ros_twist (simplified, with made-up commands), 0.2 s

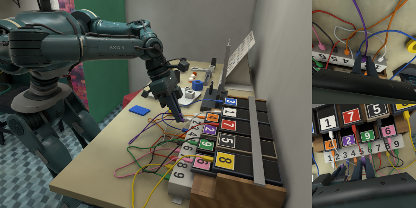R 614 -172 159, 42 0 -91, 1 -100 0, 11. L 601 -56 70, 42 0 -91, 0 100 0, 15. Base. Camera 750 -797 503, -28 85 -45, 95 31 1

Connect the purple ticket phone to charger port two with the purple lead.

right_twist: {linear: {x: 0.000, y: 0.000, z: 0.000}, angular: {x: 0.00, y: 0.00, z: 0.00}}
right_gripper: {position: 0.000}
left_twist: {linear: {x: 0.011, y: 0.032, z: -0.055}, angular: {x: 0.00, y: 0.00, z: 0.00}}
left_gripper: {position: 0.000}
cmd_vel: {linear: {x: 0.000, y: 0.000}, angular: {z: 0.00}}
